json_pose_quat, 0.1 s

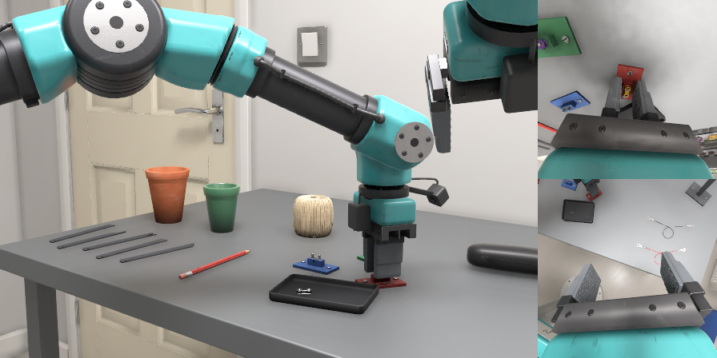R 577 -333 262, 59 36 -72, 62 -77 13, 94. L 793 -36 28, 1 -1 -100, -40 -92 1, 20. Camera 110 -589 294, 64 75 -16, 76 -65 0
{"right": {"position": [0.577, -0.333, 0.262], "rotation": [0.064, -0.866, -0.333, -0.368], "gripper": 0.094}, "left": {"position": [0.793, -0.036, 0.028], "rotation": [0.005, 0.979, -0.203, 0.005], "gripper": 0.020}}

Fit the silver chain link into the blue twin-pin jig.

{"left": {"position": [0.792, -0.034, 0.030]}}
